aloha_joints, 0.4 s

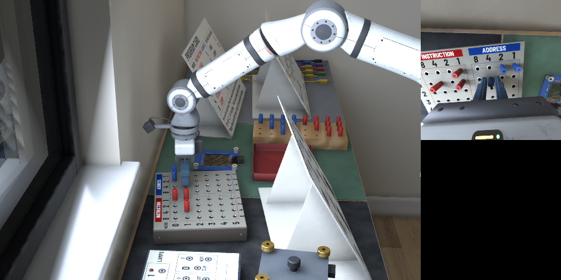R joints 12 65 62 0 53 -14, 743 -148 64, 1 0 -100, 3 -100 0, 18. Torso joints 512. Base. Camera 703 1344 880, -1 -90 -43, -100 2 0
[0.214, 1.126, 1.082, 0.003, 0.926, -0.243, 0.16, 0.512, 0.000, 0.000, 0.000]

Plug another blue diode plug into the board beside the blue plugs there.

[0.215, 1.089, 1.094, 0.003, 0.952, -0.243, 0.16, 0.512, 0.000, 0.000, 0.000]
